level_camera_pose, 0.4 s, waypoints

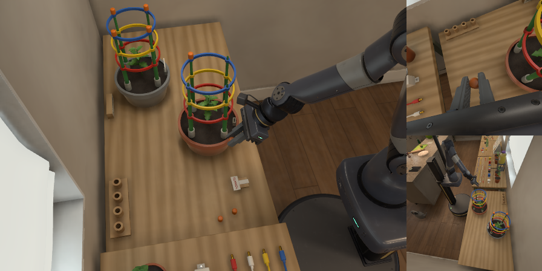R 76 902 595, -62 78 -6, -9 0 100, 16. Base. Camera 1213, -1 83 56, 100 1 0
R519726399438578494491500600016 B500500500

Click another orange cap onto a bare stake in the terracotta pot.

R522699410438578503505500600000
